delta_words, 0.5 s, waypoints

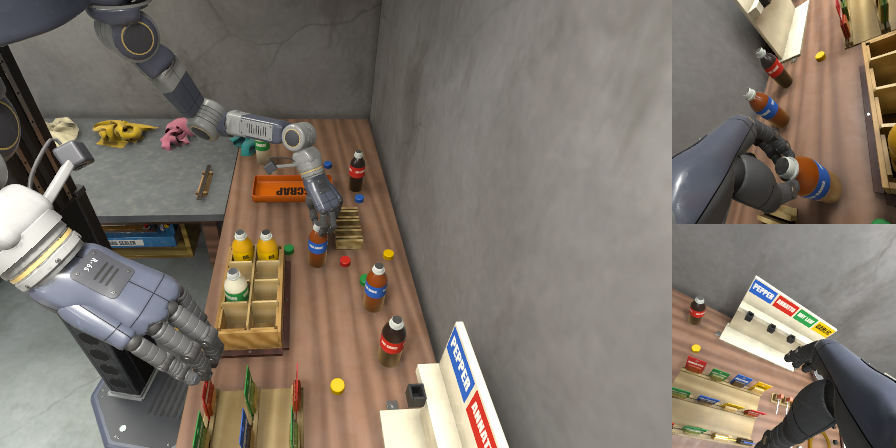R -174 385 240, 0 100 0, 99 0 -14, 96, tips 15 -12 123, 21 106 124, 4 106 125, -13 107 122, -28 104 102. L -16 697 780, 0 100 0, -60 0 80, 21, tips 14 -28 124, 24 -64 126, 6 -64 125, -10 -40 61, -21 -40 55. Base. Camera 834, 2 66 75, 100 -4 0

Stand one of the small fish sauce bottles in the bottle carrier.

R right 1 L left 2 up 32 near 39 ccw 1 tipright 1 close 15t502485496i499509497m500505498r500499495l500499497 B500500500
